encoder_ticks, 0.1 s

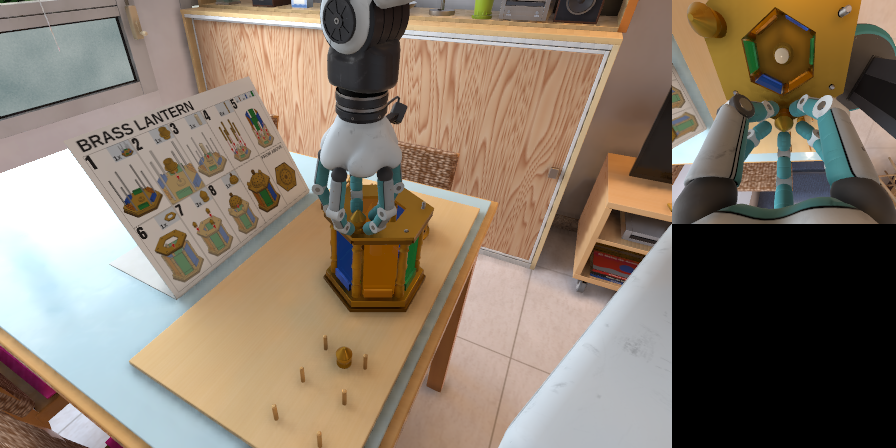R joints -4 14 129 -3 34 -134, 467 25 188, 4 -3 -100, -78 63 -5, 31, tips 0 -24 147, 23 -7 146, 14 19 146, -14 19 146, -23 -8 146. Torso joints 693. Camera 146 329 488, 63 -52 -58, -64 -77 -1
1998,2213,3518,2013,2438,519,31,0,-24,147,23,-7,146,14,19,146,-14,19,146,-23,-8,146,693

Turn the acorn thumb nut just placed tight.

2009,2222,3503,2043,2460,256,23,0,-18,146,19,-6,146,12,15,146,-11,15,146,-19,-7,146,693
